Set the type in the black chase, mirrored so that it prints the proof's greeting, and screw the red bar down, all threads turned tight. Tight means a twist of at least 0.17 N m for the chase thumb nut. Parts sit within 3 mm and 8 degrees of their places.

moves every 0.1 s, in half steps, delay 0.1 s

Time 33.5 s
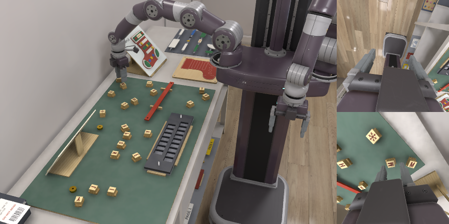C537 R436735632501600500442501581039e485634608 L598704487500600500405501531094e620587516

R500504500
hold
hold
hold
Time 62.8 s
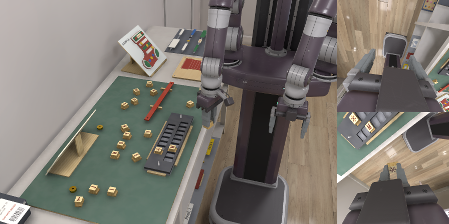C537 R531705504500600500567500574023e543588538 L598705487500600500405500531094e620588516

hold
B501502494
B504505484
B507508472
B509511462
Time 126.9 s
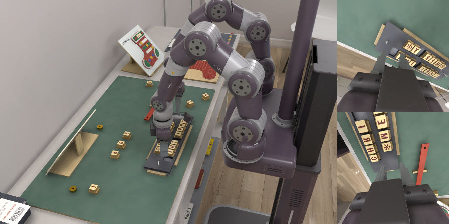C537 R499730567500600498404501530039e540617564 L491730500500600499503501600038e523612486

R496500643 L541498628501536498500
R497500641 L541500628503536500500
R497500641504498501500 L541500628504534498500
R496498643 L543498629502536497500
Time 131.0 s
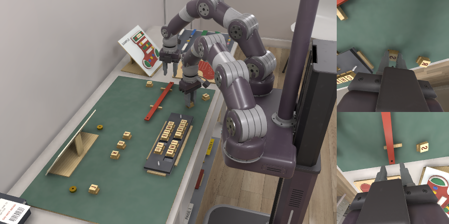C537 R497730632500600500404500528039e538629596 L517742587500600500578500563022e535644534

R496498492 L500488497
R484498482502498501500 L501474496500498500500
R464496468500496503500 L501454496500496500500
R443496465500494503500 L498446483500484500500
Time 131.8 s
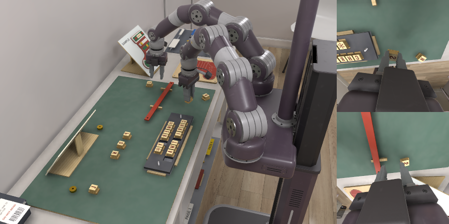C537 R478730627497600500402497521039e530635593 L515730578500600501552499585022e535632527

R458518530501494506500 L472498391497404500500
R477520523502496504500 L473498386497404500500
R491520511 L473498386497406500500
R498512503 L473498386497404500500
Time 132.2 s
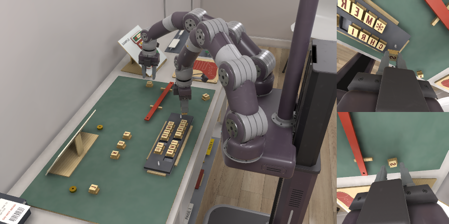C537 R470734633495600500402495517039e525645596 L509730555500600501485499599022e532622515

R500504500 L473498386497402500500
R503500500 L475498390499404502500
L476502399497408500500
L481506418497420500500
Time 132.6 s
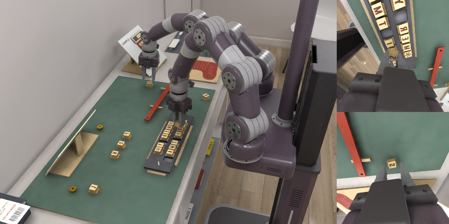C537 R470736633494600501402494517039e524647597 L503729532500600501424499565022e529616502

L487512443497440500500
L492516465499464502500
L497516485499484502500
L499512494
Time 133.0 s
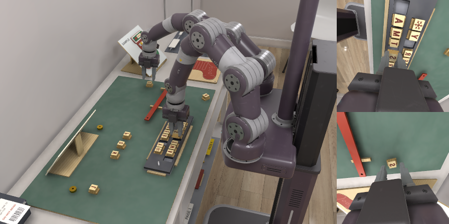C537 R470736633494600501402494518039e524647597 L501732522500600500405500531022e526615497

hold
L501500498500500500500
hold
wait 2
R501504498 L501504498
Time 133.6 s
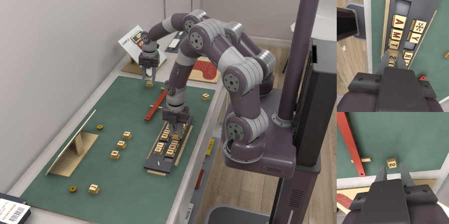C537 R470736633494600501402494518039e524647597 L501734522500600500405500531022e526616497

R503510500 L503510500
R503524500 L502520501
R503532500 L501528498
R501528498 L501524498
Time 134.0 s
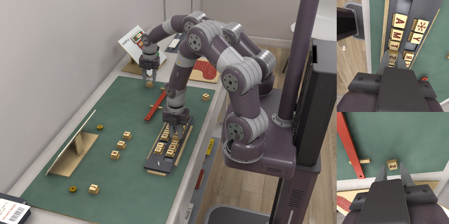C537 R470740633494600501402494518039e524649598 L501737522500600500405500531022e524618499

R501516498 L501514498
R501504498
hold
hold
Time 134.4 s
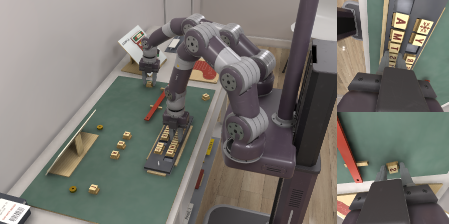C537 R470743634494600501402494518039e523652598 L501740522500600500405500531022e523620500

hold
R500498497500498500482 L501500498500500500516
hold
hold
hold
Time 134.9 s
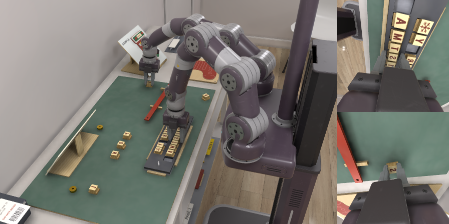C537 R470743633494600501402494517023e523652598 L501740522500600500405500531038e523620501

R501494498 L500494497
R501488498500500500497 L501488498
R502472497502502501500 L500476497
R504452495 L496458492
R505442484500512500500 L482454483500502500500
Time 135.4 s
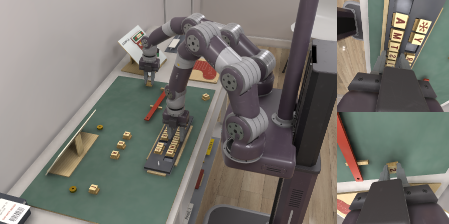C537 R470741634494600501402494517023e524650598 L501738522500600500405500531038e524618499

R507446465498530499500 L464462471500506500500
R511460438498550499500 L441476458500508500500
R515478407498568499500 L420490444500508500500
R520490385498580499500 L410498433500508500500
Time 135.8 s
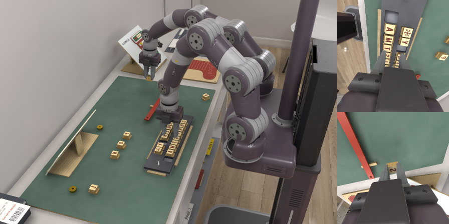C537 R472730626494600502408494538023e526639592 L493730517500600500406500534038e523614493

R525496369498588499500 L402500430499510502500
R527498360496590499500 L402500430499510502500
R526498362496588499500 L404500431500508503500
R526500362496588499500 L406500432500508503500
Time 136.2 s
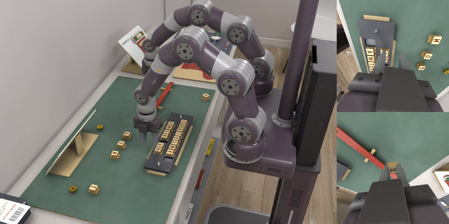C537 R476729600497600505448494585023e529628577 L473730502501600500408501540038e512618485

R527500360496590499500 L412500437499508502500
R526500362496588499500 L430500449499508502500
R527498363494588501500 L453500465498506503500
R530500360494590501500 L472498480498504503500
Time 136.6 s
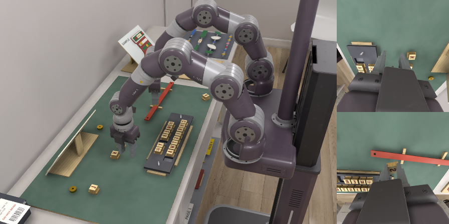C537 R481729571500600505511495599023e531623562 L454730489501600501411501545038e502623479

R527498360494590501500 L489498491
R524500361494588501500
R526500362494588501500
R527500360496590502500
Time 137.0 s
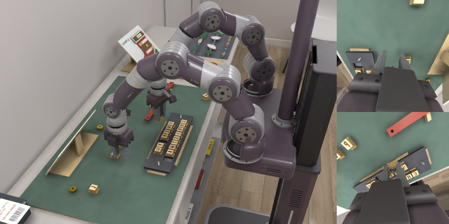C537 R486729541501600503570497572023e533622547 L451730486500600500412500547038e500624477

R526498362496588502500
R524500368496588502500
R523502378496586502500
R519508403496572502500
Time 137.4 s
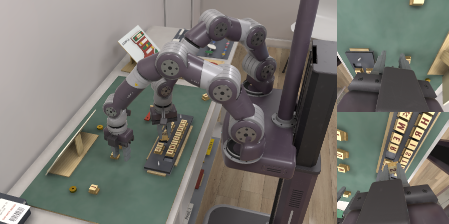C537 R491729512501600502599499513023e536623533 L451730486500600500412500547038e500624477

R515516430496556502500
R508520461497534500500
R504518483497516500500
R502512494
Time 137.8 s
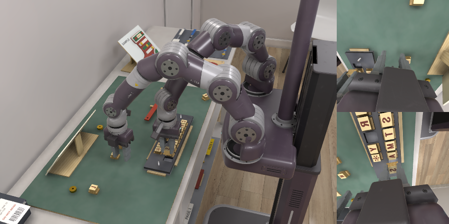C537 R494732497501600501596499472023e536627524 L451730486500600500412500547038e500624477

R503506500
hold
hold
hold
hold
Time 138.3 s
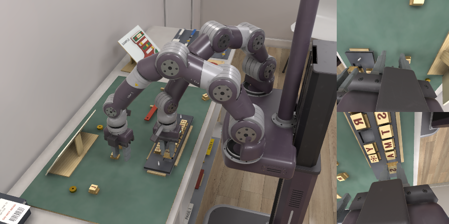C537 R494734496500600500595499470023e535628523 L451730486500600500412500547038e500624477

hold
hold
R502500504 L503498505
hold
R503498502
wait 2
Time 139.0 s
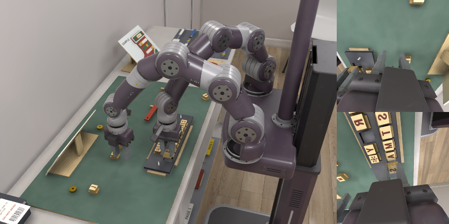C537 R494734496500600500595499470023e535628524 L451730487500600500412500547038e500624478

R503504502
R503510502
R503522502
R503528502
R503524502
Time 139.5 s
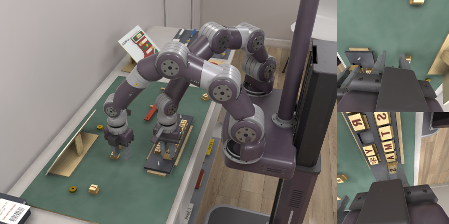C537 R494737496501600500595499470023e535630523 L451730487500600500412500547038e500624478

R502514501
R503506502
hold
hold
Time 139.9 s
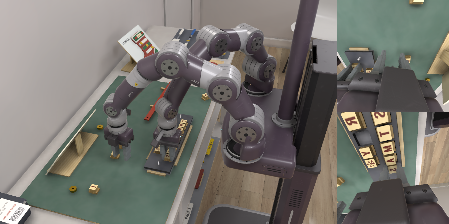C537 R494741497500600500595500470023e533632522 L451730487500600500412500547038e500624478

R503500502500500500516
hold
hold
hold
R500494500
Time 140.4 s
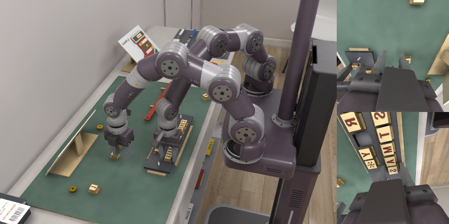C537 R494741497501600500595499470039e533632522 L451730487500600500412500547038e500624478

R500488500
R503474502
R505456507502502501500
R511450522502506501500
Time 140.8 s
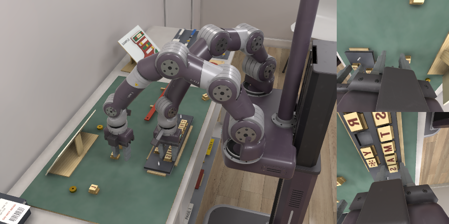C537 R494739497500600500595499470039e534631523 L451730487500600500412500547038e500624478

R519456543500514500500
R531474571498520499500
R542488598500526500500
R550496617501528498500
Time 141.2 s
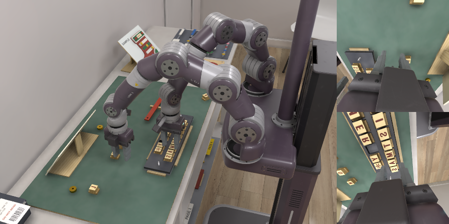C537 R497730505500600499592500461039e539622530 L451730487500600500412500547038e500624478

R554498625501530498500
R555500626501530498500
R556500629503530500500
R554500631503530500500 L505498504500502500500
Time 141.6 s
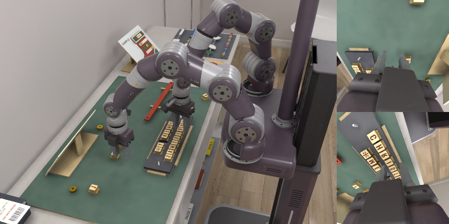C537 R508730531500600499581499442039e546615544 L451730487500600500412500547038e500625478

R556500629503530500500 L507498508500506500500
R556500629503530500500 L518498522500514500500
R556500629504530498500 L535498543500526500500
R557500630504530498500 L553496565499538502500
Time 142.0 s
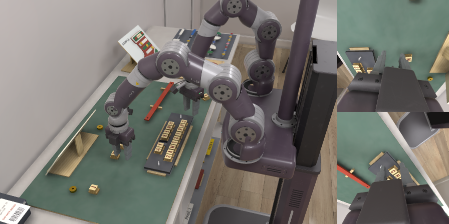C537 R520730558499600499566499425039e554611557 L452730489500600500414500551038e501624479

R557500630504530498500 L567496586499548502500
R557500630504530498500 L578498601499552502500
R557500630504530498500 L583498607502552501500
R557498630504530498500 L586498607500552500500
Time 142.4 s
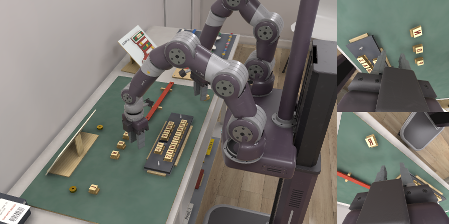C537 R532730585500600499548499412039e559610570 L465730507499600498436500577038e509621488

R557498630504530498500 L586498607500554500500
R557498630502530497500 L583500607502554501500
R556500629502530497500 L583500607503552500500
R554500622504530498500 L582498609501552498500
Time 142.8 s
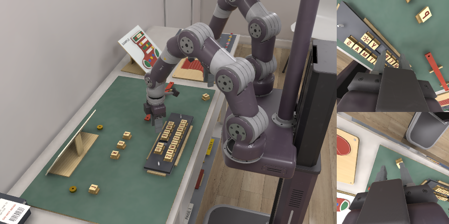C537 R543730613500600498528499404039e564612584 L483730530497600499470500595038e519620501

R549498611504528498500 L583498607501554498500
R542498592503524500500 L583498607503554500500
R530498565503518500500 L583498607503554500500
R518498535504512498500 L583498607503554500500
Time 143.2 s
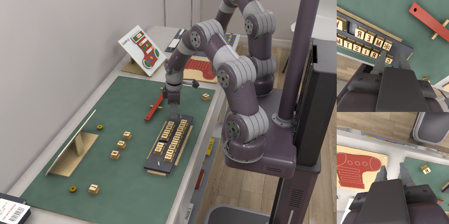C537 R553730636499600499508499400039e568617597 L500730554496600500509501600038e528623513

R507498513 L585498609503554500500
R502498504501502498500 L582498606503552500500
L585498609504554501500
R501498498 L580500602504552501500
